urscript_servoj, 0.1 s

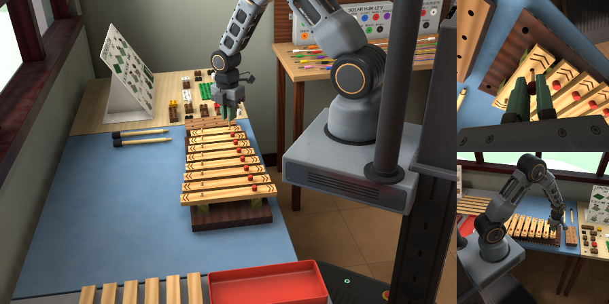R joints 8 38 111 1 31 87, 481 -60 123, 0 1 -100, -100 10 0, 12. Torso joints 573. Base. Camera -232 1101 805, 45 -73 -52, -86 -50 -5
servoj([0.1430, 0.6658, 1.9358, 0.0110, 0.5419, 1.5167])
rq_move(222)
set_torso([0.573])
set_base([0.000, 0.000, 0.0000])

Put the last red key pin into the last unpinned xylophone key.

servoj([0.1444, 0.6880, 1.9290, 0.0104, 0.5255, 1.5153])
rq_move(254)
set_base([0.000, 0.000, -0.0002])
